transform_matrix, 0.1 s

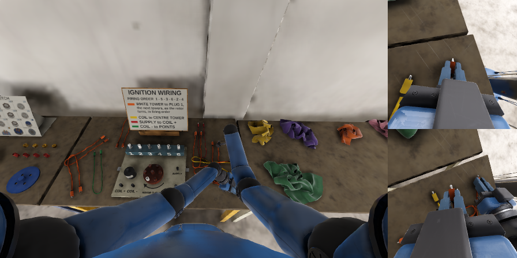R 491 -257 96, -38 -29 -88, -92 22 32, 13. L 351 -243 12, -28 -62 -73, -91 41 0, 13. Base. Head 0 52. Camera 104 1 912, 62 0 -79, 0 -100 0
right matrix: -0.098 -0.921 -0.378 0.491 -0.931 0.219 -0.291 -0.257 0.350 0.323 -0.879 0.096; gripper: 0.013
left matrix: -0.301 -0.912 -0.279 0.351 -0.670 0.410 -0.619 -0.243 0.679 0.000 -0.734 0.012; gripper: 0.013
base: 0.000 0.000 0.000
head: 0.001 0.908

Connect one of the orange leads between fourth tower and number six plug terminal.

right matrix: -0.114 -0.965 -0.237 0.504 -0.955 0.171 -0.240 -0.243 0.272 0.199 -0.941 0.120; gripper: 0.000
left matrix: -0.301 -0.913 -0.277 0.350 -0.674 0.409 -0.615 -0.243 0.675 0.002 -0.738 0.017; gripper: 0.000
